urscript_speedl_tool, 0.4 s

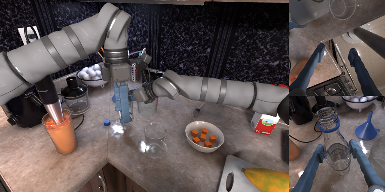R -87 373 579, -69 51 52, 60 -1 80, 62. L -69 312 394, 3 99 -11, 36 -12 -93, 60. Camera 538, 0 54 84, 100 0 0

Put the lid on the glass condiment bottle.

speedl(in_tool([-0.111, -0.044, -0.130, 0.17, 0.01, -0.11]), a=5) # right
rq_move(146) # right
speedl(in_tool([-0.023, -0.218, 0.105, 0.14, 0.05, -0.20]), a=5) # left
rq_move(137) # left
